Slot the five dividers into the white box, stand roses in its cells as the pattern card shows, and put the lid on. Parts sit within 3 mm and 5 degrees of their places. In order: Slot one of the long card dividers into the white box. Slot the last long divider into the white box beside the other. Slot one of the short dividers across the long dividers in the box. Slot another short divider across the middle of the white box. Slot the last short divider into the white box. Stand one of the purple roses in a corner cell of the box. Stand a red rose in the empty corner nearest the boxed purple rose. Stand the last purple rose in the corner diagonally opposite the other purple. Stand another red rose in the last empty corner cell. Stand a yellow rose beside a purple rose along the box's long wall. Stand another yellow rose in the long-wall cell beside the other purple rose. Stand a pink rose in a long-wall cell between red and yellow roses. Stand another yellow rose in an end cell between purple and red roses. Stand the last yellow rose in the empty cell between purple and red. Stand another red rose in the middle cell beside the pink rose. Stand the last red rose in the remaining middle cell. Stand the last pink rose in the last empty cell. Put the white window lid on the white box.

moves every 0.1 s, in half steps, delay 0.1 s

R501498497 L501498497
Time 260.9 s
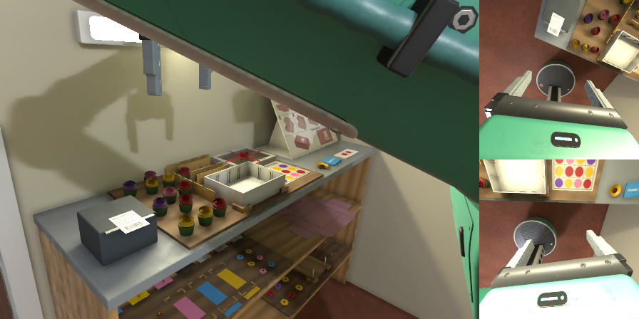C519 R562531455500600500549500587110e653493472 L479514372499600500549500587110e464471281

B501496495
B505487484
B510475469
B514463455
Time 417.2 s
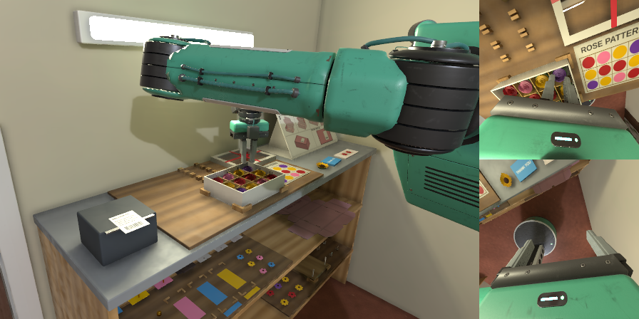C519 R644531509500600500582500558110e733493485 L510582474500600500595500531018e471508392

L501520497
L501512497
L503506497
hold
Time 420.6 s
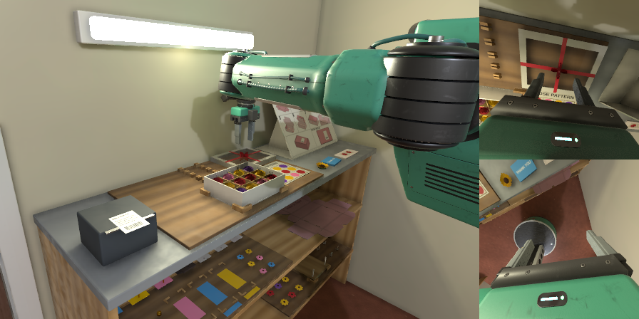C519 R644531509500600500582500558110e733493485 L507576521500600500566500575060e503511428

hold
hold
hold
L502512495
L502526495
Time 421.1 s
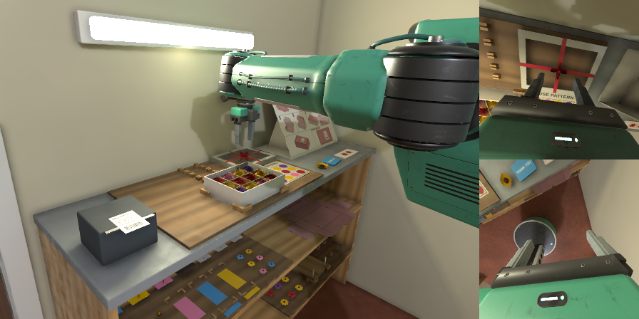C519 R644532509499600500582500558110e733493485 L507576521500600500566500575060e503511428

L501540497
L501548497
L501542497
L500532496
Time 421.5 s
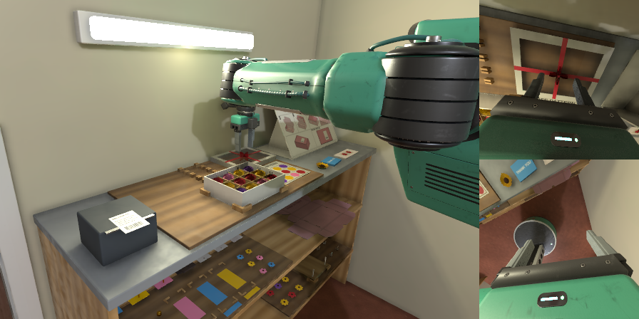C519 R644532509499600500582500558110e733493485 L508587521500600500566500575060e504517428

L500516496
hold
hold
L498498496500500500478
hold
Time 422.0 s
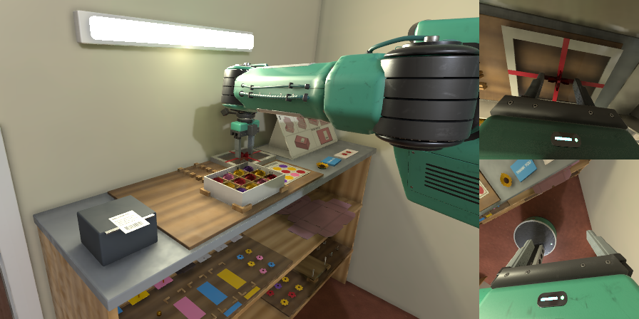C519 R644532509499600500582500558110e733493485 L507589521500600500566500575060e505518428

hold
hold
hold
hold
hold
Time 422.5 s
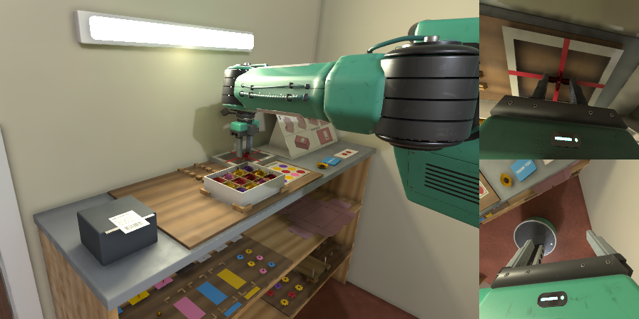C519 R644532509499600500582500558110e733493485 L507589521500600500566500575042e505518428

hold
L501480497500500500495
L500460496
L500432483
L499416466
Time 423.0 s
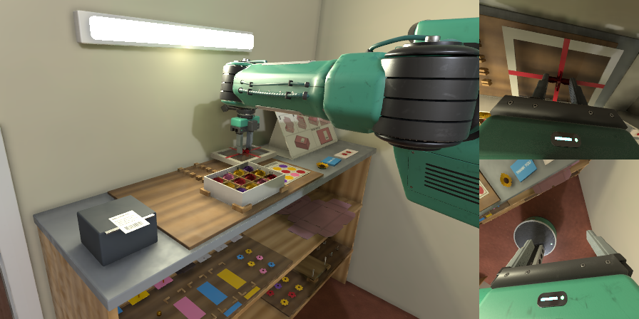C519 R644532509499600500582501558110e733493485 L508581519500600500566500575042e502513427

Re496500502 L500434435e436450450
L500464405
L500486390
L501496387
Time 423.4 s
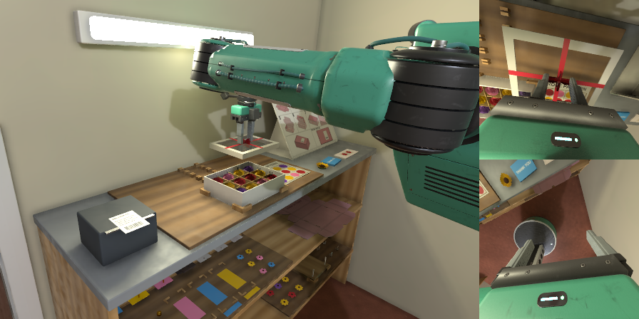C519 R644531509499600500582500558110e733493485 L507572502500600501566500575042e485504411

L501500387
L501500387
L501500387
L501500387
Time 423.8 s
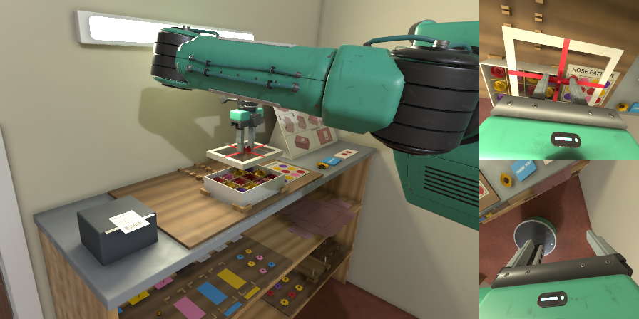C519 R644531509499600500582501558110e733493485 L508572477500600501566500575042e472502392

L500500390
L501502396e467496420
L500502420e480492441
L499500449e490496465
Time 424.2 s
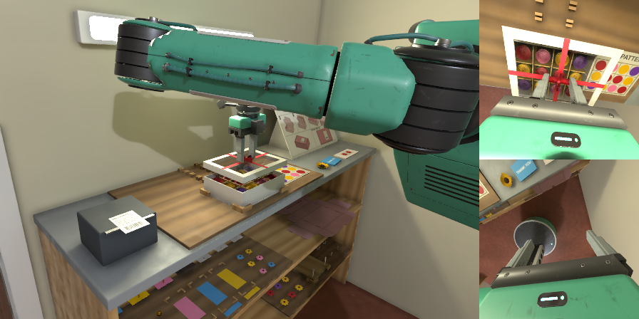C519 R644532509500600500582500558110e733493485 L508572455500600501566499575042e465501375

L501500476
L501498491
hold
hold
hold
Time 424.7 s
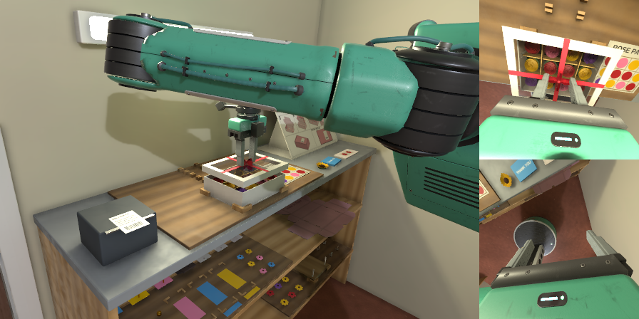C519 R644531509500600500582500558110e733493485 L508572453500600500566500575042e464501373

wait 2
L499508498
L497516499
L497518499
L499514498
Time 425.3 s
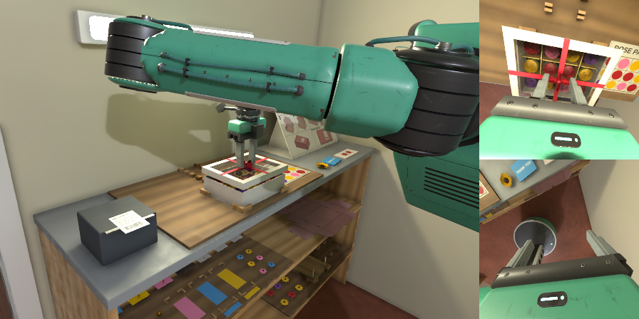C519 R644531509500600500582500558110e733493485 L508575453500600500566500575042e464502373

L501512497
L501512497
L499514498
L499516498
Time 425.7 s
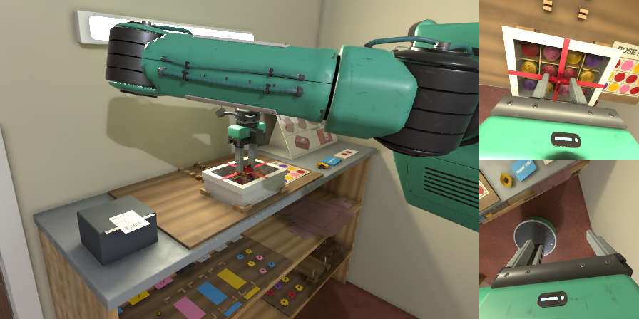C519 R644531509500600500582500558110e733493485 L508578453500600500566500575042e464504374

L499516498
L501512497
L500506496
hold
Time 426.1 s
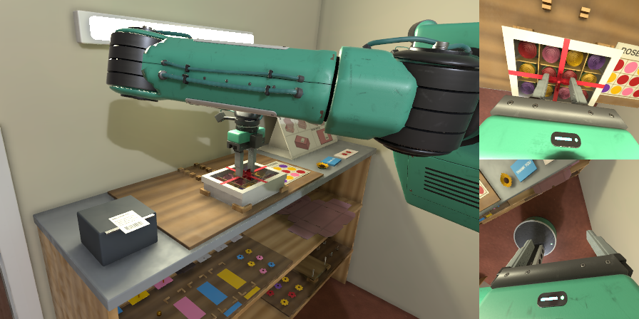C519 R644531509499600500582500558110e733493485 L508581453500600500566500575042e464505374

hold
L501502497
L501500497500500500515
hold
hold
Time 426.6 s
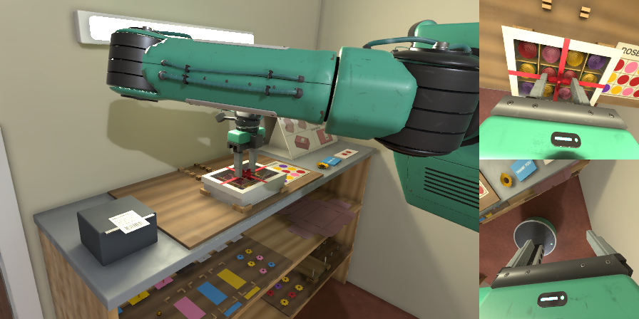C519 R644532509500600500582500558110e733493485 L508581453500600500566500575057e464505374

hold
L498496496
L498486496
L499472498
L499448498
